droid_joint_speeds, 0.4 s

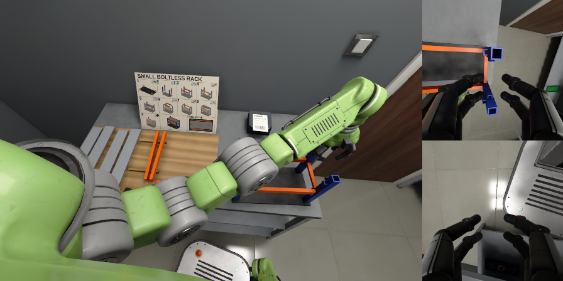R joints -20 -9 -11 52 151 45 95, 158 -221 516, -1 -20 -98, -31 93 -19, 40, tips 18 -28 147, 18 28 147, -18 28 147, -18 -28 147. L joints -41 41 46 20 147 118 -67, 538 -245 1094, 8 -22 -97, 33 -92 24, 30, tips 18 23 147, 18 -23 146, -18 -23 147, -18 23 147. Torso joints 790. Base. Head 20 55. Camera 100 22 1626, 54 20 -82, 34 -94 0

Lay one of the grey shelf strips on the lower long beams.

[0.00, 0.01, -0.01, -0.02, 0.00, -0.02, 0.01, 0.68, 0.000, 0.000, 0.000, 0.000, 0.000, 0.000, 0.000, 0.000, 0.000, 0.000, 0.000, 0.000, 0.37, -0.21, 0.19, 0.09, -0.14, 0.18, 0.22, 0.54, 0.000, 0.021, 0.000, 0.000, -0.021, 0.000, 0.000, -0.021, 0.000, 0.000, 0.019, -0.002, 0.003, 0.000, 0.000, 0.000, 0.00, 0.00]
